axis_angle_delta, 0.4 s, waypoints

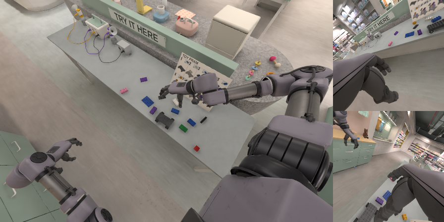R 411 -301 345, 11 24 -97, 94 30 18, 96, tips 15 -12 123, 26 105 124, 5 106 125, -16 106 122, -40 102 103. L 619 226 225, 0 0 -100, -64 77 0, 56, tips 15 -11 124, 24 -82 126, 5 -82 125, -11 -40 66, -27 -38 59. Base. Head -47 65. Camera 202 -44 915, 29 -31 -90, -73 -68 0

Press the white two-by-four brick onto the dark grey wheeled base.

right position: 0.0 -0.1 0.0; rotation: -0.68 0.72 -0.16 0.1
left position: 0.0 -0.1 0.0; gripper: 5.6; thumb: 0.0 0.1 0.0; index: 0.0 0.0 0.0; middle: 0.0 0.0 0.0; ring: 0.0 0.0 0.0; little: 0.0 0.0 0.0
base: -0.2 -1.8 -9.6
